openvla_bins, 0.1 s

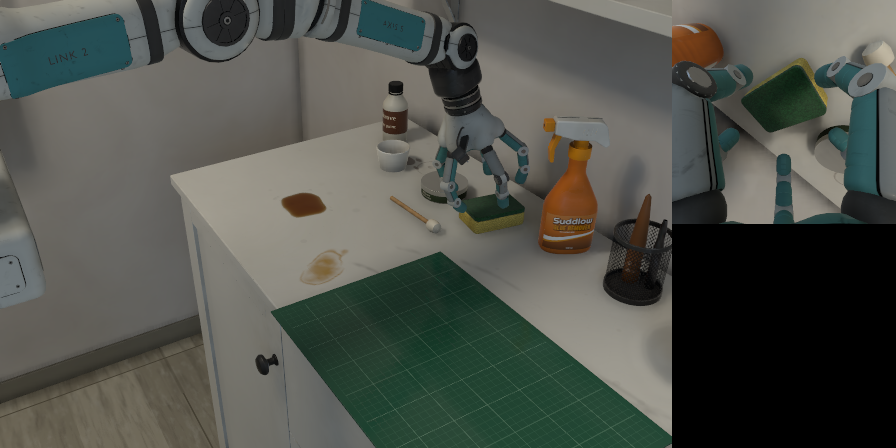R 248 -63 1202, 32 81 50, -32 -40 86, 100, tips 0 -58 147, 54 -18 146, 35 47 147, -35 47 147, -56 -18 147. Camera 648, -2 -85 -52

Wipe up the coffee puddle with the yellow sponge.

128 134 132 128 128 128 146 128 129 128 125 129 128 129 129 128 127 129 128 127 127 128
